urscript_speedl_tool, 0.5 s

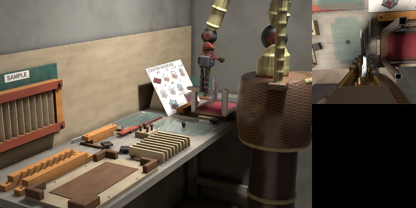R 256 507 2311, -5 100 1, 51 2 86, 13. Base. Camera 1556, 0 25 97, 100 1 0

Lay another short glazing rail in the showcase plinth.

speedl(in_tool([0.009, 0.196, -0.026, 0.00, 0.00, 0.00]), a=5)
rq_move(255)
set_base([0.000, 0.000, 0.000])
